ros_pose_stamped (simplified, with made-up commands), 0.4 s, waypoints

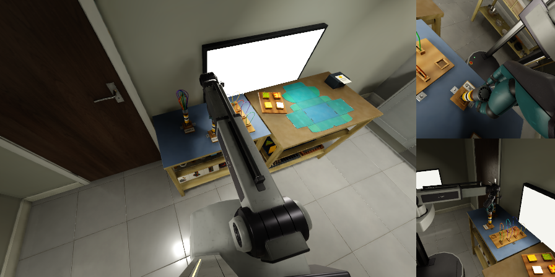R 636 75 178, 17 8 -98, -91 -38 -19, 14, tips 14 22 122, 15 70 123, 7 33 70, -8 29 64, -17 31 56. Base. Camera 24 166 892, 55 -4 -84, -8 -100 0
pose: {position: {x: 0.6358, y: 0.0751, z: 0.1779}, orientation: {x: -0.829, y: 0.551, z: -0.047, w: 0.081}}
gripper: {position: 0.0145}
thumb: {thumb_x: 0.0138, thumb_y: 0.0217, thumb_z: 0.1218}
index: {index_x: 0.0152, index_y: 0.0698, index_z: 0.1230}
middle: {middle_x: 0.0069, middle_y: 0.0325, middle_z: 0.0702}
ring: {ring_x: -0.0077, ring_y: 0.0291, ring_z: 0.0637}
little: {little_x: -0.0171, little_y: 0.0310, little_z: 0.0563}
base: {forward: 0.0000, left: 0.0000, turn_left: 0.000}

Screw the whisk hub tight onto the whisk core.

pose: {position: {x: 0.6363, y: 0.0752, z: 0.1773}, orientation: {x: -0.844, y: 0.528, z: -0.049, w: 0.083}}
gripper: {position: 0.0141}
thumb: {thumb_x: 0.0130, thumb_y: 0.0213, thumb_z: 0.1218}
index: {index_x: 0.0160, index_y: 0.0702, index_z: 0.1230}
middle: {middle_x: 0.0068, middle_y: 0.0322, middle_z: 0.0705}
ring: {ring_x: -0.0079, ring_y: 0.0288, ring_z: 0.0633}
little: {little_x: -0.0169, little_y: 0.0310, little_z: 0.0562}
base: {forward: 0.0000, left: -0.0001, turn_left: 0.000}
